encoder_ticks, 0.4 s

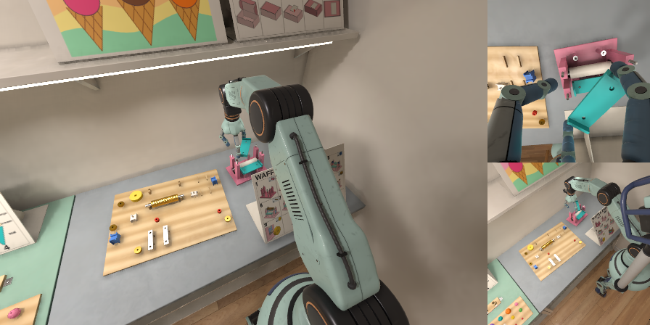R joints 3 47 64 -1 62 122, 651 -42 195, 5 -2 -100, -57 -82 -1, 96, tips 0 -26 147, 62 35 149, -62 35 149. Torso joints 322. Base. Camera 41 177 754, 63 -28 -72, -40 -91 0
2086,2585,2771,2038,2758,3434,96,0,-26,147,62,35,149,-62,35,149,322,0,0,2048

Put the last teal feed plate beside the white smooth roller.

2122,2689,2572,2059,2814,3786,81,0,-26,147,55,34,150,-56,34,150,322,0,0,2048
